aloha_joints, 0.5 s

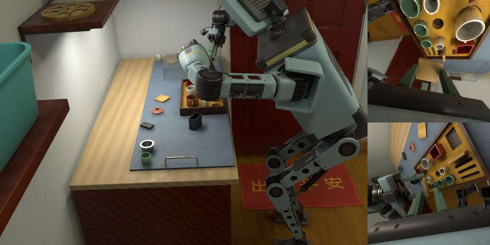R joints 139 61 -86 127 -66 55 81, 438 -122 196, 18 68 -71, -19 -68 -70, 27. L joints 133 25 -89 100 126 -57 141, 453 -62 159, -21 -66 -72, 96 -29 -1, 55. Torso joints 317. Base. Camera 204 1681 931, 18 -84 -52, -98 -17 -7
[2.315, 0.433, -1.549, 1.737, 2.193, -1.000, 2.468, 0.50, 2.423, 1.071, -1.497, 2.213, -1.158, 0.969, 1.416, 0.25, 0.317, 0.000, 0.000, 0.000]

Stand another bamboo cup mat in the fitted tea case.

[2.339, 0.410, -1.573, 1.736, 2.201, -0.940, 2.493, 0.41, 2.425, 1.071, -1.495, 2.212, -1.155, 0.971, 1.417, 0.25, 0.316, 0.000, 0.000, 0.000]
